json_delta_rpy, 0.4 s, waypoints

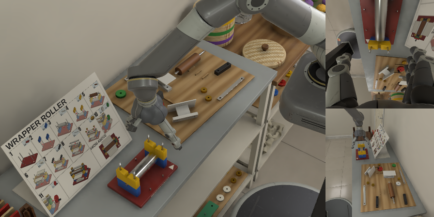R 511 325 170, -3 -17 -99, 99 -16 0, 152, tips 0 -93 176, 30 91 178, 0 90 178, -30 90 178. Base. Camera -48 1265 1397, 34 -61 -71, -88 -47 -2

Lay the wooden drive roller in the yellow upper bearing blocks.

{"arm": {"position": {"x": 10.9, "y": -62.3, "z": 10.0}, "grip": 0.84, "thumb": {"thumb_x": 0.0, "thumb_y": 17.1, "thumb_z": 0.7}, "index": {"index_x": 0.0, "index_y": -19.2, "index_z": 0.8}, "middle": {"middle_x": 0.0, "middle_y": -18.6, "middle_z": 0.5}, "ring": {"ring_x": 0.0, "ring_y": -18.2, "ring_z": 0.7}}}
